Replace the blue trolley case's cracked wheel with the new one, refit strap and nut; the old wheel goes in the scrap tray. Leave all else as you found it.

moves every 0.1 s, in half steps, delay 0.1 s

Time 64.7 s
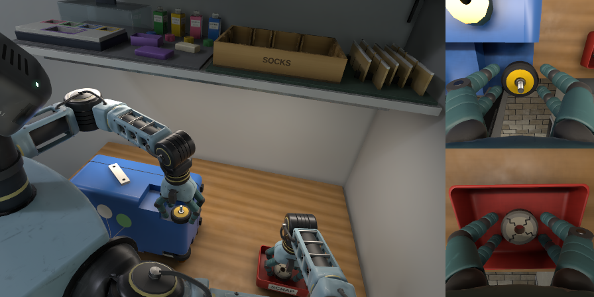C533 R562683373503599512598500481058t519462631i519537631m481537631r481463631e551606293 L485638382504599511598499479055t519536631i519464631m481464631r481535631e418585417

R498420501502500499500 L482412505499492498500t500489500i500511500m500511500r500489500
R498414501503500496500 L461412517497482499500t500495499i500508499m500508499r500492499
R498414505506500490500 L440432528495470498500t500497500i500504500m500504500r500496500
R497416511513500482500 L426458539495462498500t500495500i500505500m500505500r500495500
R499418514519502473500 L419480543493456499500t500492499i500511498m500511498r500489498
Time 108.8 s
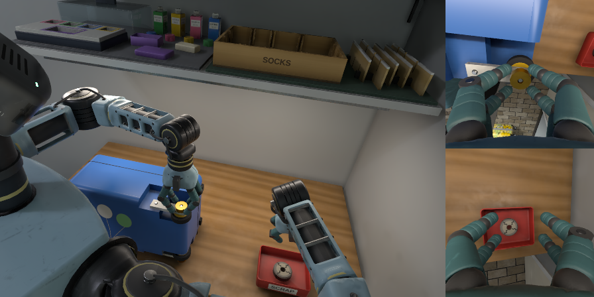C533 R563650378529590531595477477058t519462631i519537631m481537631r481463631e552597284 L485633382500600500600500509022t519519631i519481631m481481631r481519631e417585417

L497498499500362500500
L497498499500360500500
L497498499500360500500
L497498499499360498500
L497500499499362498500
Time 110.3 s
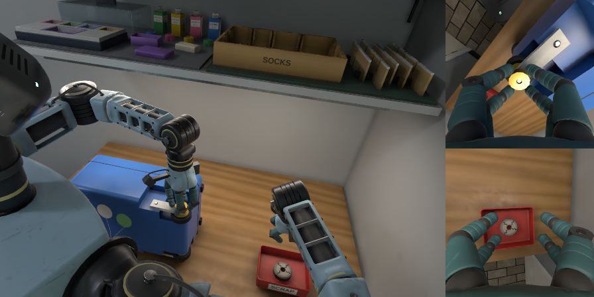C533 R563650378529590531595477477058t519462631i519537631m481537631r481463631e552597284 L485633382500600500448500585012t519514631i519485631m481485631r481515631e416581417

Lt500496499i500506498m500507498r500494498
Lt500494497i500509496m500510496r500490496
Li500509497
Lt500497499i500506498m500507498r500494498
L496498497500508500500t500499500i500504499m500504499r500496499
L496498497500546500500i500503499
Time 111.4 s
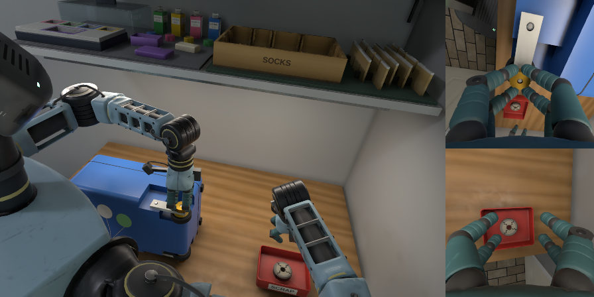C533 R563650378529590531595477477058t519462631i519537631m481537631r481463631e552597284 L485633382500600500525500597002t519509629i519491629m481491629r481510630e417583417

L496498500500642500500
L496498500502642499500m500506498
L496498500502644499500r500493497
L496498500502644499500t499498500i500504499m500504499r500495498
L496498500500642500500t499499500i500502499m500503499r500496498
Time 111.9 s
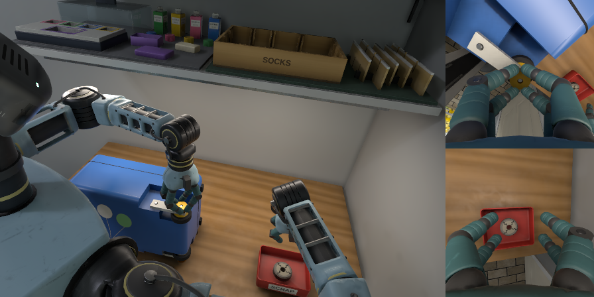C533 R563650378529590531595477477058t519462631i519537631m481537631r481463631e552597284 L485633382500600500596500528001t519509630i519491630m481491630r481510630e417585417

L497500499500642500500t499500500i500501500m500501500r500497499
L497500499500642500500r500498499
L496500497500642500500t500501500i500500501m500501500
L496500497500642500500m500499500r500499500
L496500497500642500500i500499500r500499500
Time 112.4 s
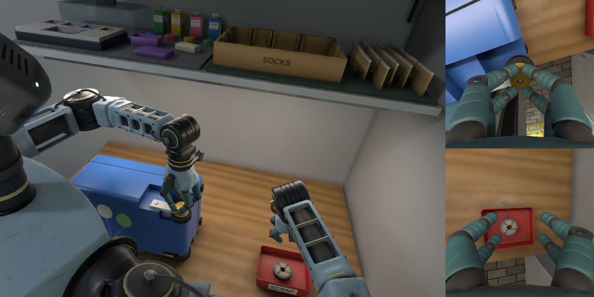C533 R563650378529590531595477477058t519462631i519537631m481537631r481463631e552597284 L485633382500600500574500433003t519510630i519491631m481491630r481511630e417586417

L496500497500642500500t499501501
L495500498500642500500
L495500498500642500500
L496500500500642500500r500500499
L496500500500642500500r500501500
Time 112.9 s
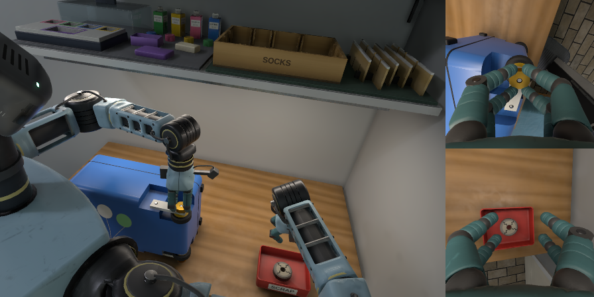C533 R563650378529590531595477477058t519462631i519537631m481537631r481463631e552597284 L485633382500600500481500402005t519511631i519489631m481490630r481510630e417587417

L496500500500642500500
L496500500500642500500
L496500500500636500500
L497498499500598500500
L497498499m500497501r500499500
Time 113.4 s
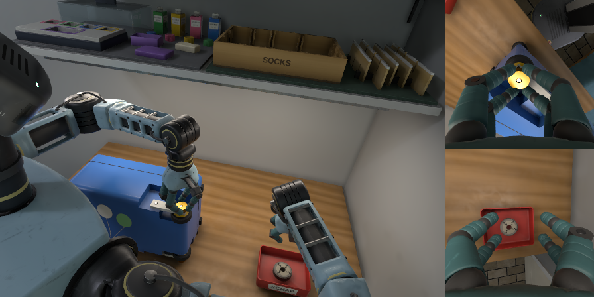C533 R563650378529590531595477477058t519462631i519537631m481537631r481463631e552597284 L484633382500600500408500460010t519512631i519485632m481493629r481511631e417588417

L500498496500518500500
hold
hold
Lm500501500
L497500499500516500500i500503499
L497500499500542500500
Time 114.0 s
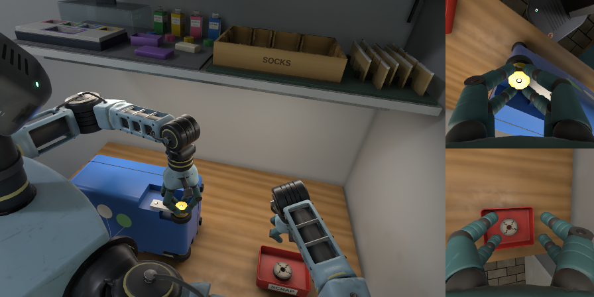C533 R563650378529590531595477477058t519462631i519537631m481537631r481463631e552597284 L485633382500600500405500468009t518512631i519486631m481489631r481511631e417588417

L496498497500552500500
L496498497500538500500r500499500
hold
hold
hold
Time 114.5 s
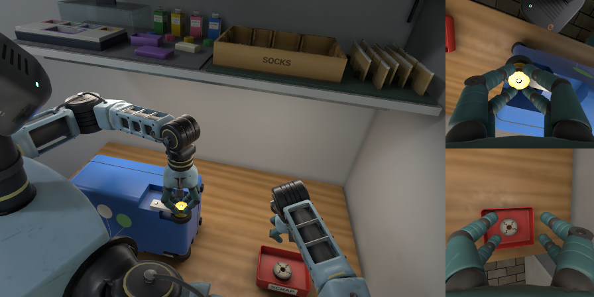C533 R563650378529590531595477477058t519462631i519537631m481537631r481463631e552597284 L485633382500600500400500492008t518511631i519487631m481490631r481512631e418588417

L497498499500528500500
L497498499500552500500
L497500499499552498500
hold
hold
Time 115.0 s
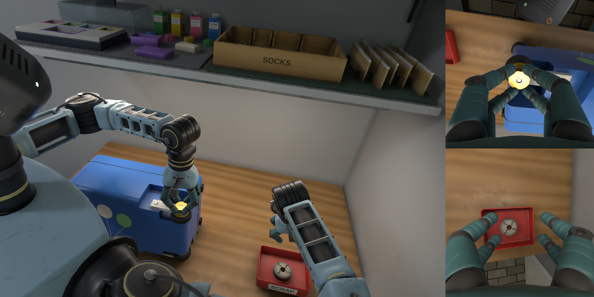C533 R563650378529590531595477477058t519462631i519537631m481537631r481463631e552597284 L485633382500600500401500515008t519512631i519487631m481491630r481511631e417589417

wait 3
Li500501500m500499500
Lt500501500i500499500r500501500
Lt500503500i500497500m500496500r500504500
Lt500505500i500494500m500494500r500506500
Lt500510500i500490500m500486501r500509500
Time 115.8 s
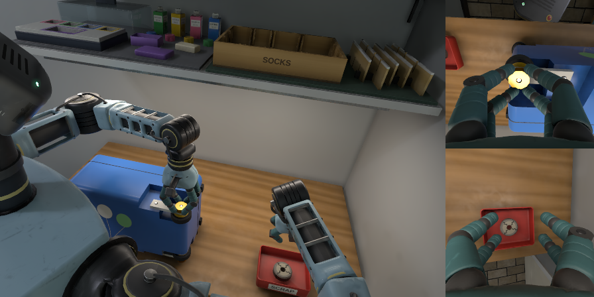C533 R563650378529590531595477477058t519462631i519537631m481537631r481463631e552597284 L485633382500600500401500517013t519514631i519485631m481491629r481513631e417589417

Lt500507500i500493500m500485502
L496498497i500497500m500487501r500505500
Lm500496501
Li500501500m500501500
L497496499t500506500i500495500m500497500r500507500
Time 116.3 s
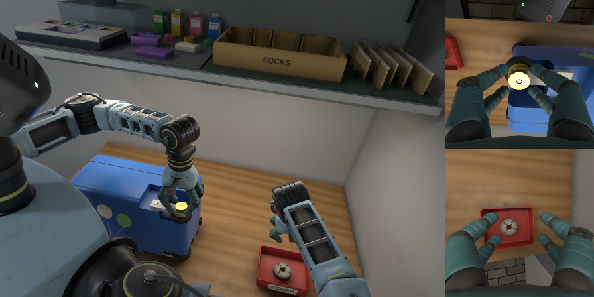C533 R563650378529590531595477477058t519462631i519537631m481537631r481463631e552597284 L485633382500600500401500517028t519522631i519478631m481476631r481521631e417589417

L497486499t500518500i500483500m500484500r500518500
L496470497t500519500i500480500m500481500r500520500
L491448500503500496500
L480432502504500491500
L460428506508500482500
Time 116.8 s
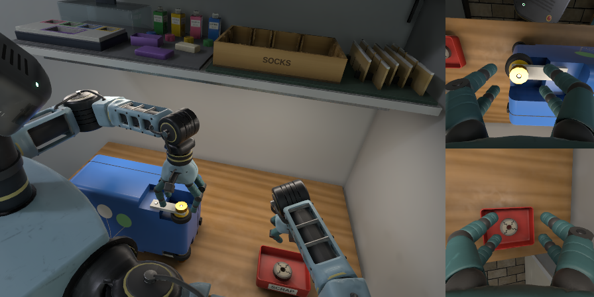C533 R563650378529590531595477477058t519462631i519537631m481537631r481463631e552597284 L484626382502600500401502517067t519542631i519458632m481459631r481541631e416585417

L442436511510500472500
L428448515513500465500r500501500
L424458515514500463500t500501500
L427464513513500465500
L437470510510500469500
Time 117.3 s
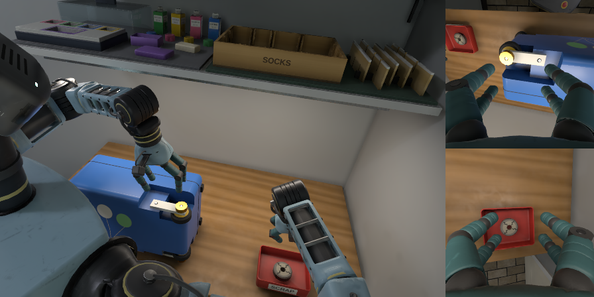C533 R563650378529590531595477477058t519462631i519537631m481537631r481463631e552597284 L473615385523597508404521518069t519543631i519457631m481458631r481542631e403583423

L452478508508500477500
L466486505505500484500
L481492503
hold
L496498500
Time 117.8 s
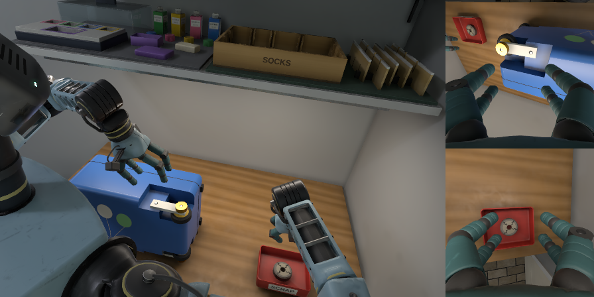C533 R563650378529590531595477477058t519462631i519537631m481537631r481463631e552597284 L465611386537592513408534519069t519543631i519457631m481458631r481542631e388583425

hold
hold
hold
hold
hold
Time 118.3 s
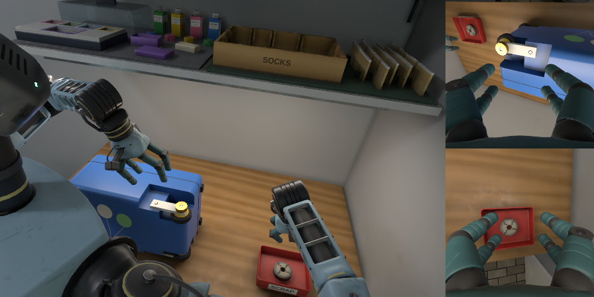C533 R563650378529590531595477477058t519462631i519537631m481537631r481463631e552597284 L465611386536592513408534519069t519543631i519457631m481458631r481542631e388583425

hold
hold
